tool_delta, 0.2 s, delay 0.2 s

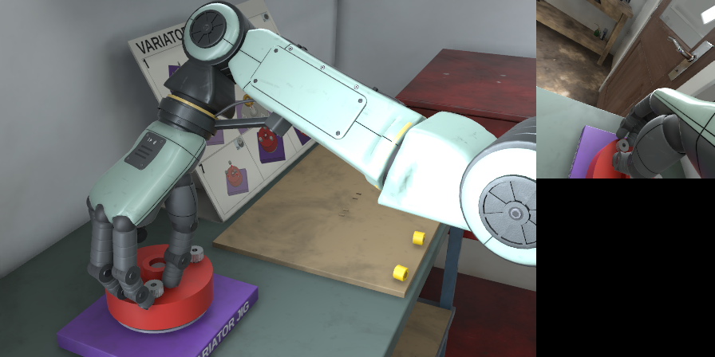R -122 387 555, 0 100 0, -72 0 -69, 21, tips 20 36 149, 31 76 150, 8 76 150, -14 48 78. Camera 1278, 0 43 90, 100 0 0

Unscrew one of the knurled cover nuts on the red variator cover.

R503501500501500576501t500499500i500500500m500500500r500500501
